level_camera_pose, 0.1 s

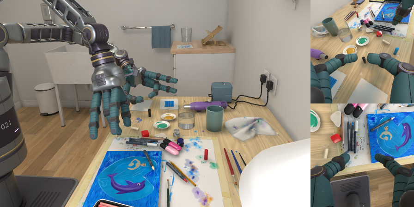R -145 419 818, 23 94 -25, -19 -21 -96, 78, tips 0 -54 232, 37 164 206, 0 52 234, -37 164 206. L -60 427 1090, 42 43 -80, -91 18 -38, 26, tips 0 28 208, 37 -164 207, 0 -26 211, -37 -164 207. Camera 514, -2 38 92, 100 4 0
R464605455523594475481479404078t500500500i500500500m500500500r500500500 L485607522542543420409518462026t500500500i500500500m500500500r500500500

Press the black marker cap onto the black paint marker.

R464606455523594476481480404079 L485608522542543420409518462026t500501500i500501500m500499500r500501500
